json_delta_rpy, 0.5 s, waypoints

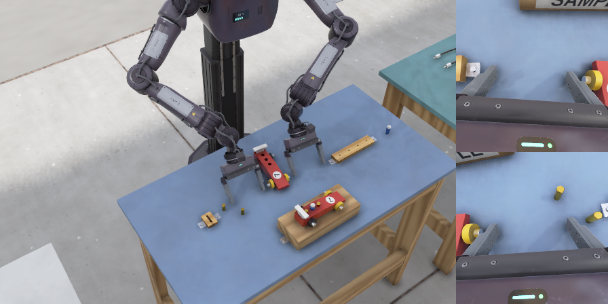R 612 -259 19, 64 1 -77, 2 -100 0, 110. L 607 -7 19, 64 1 -77, 1 -100 0, 110. Base. Camera 1576 -770 1396, -62 29 -73, 44 90 -3

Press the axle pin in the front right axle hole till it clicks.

{"right": {"position": {"x": -0.9, "y": 12.2, "z": 0.0}, "rotation": {"roll": 0.5, "pitch": -0.2, "yaw": -0.4}}, "left": {"position": {"x": 1.3, "y": -9.9, "z": 0.2}, "rotation": {"roll": -0.2, "pitch": -0.1, "yaw": 0.0}}, "base": {"forward": -0.1, "left": -0.1, "turn_left": 0.0}}
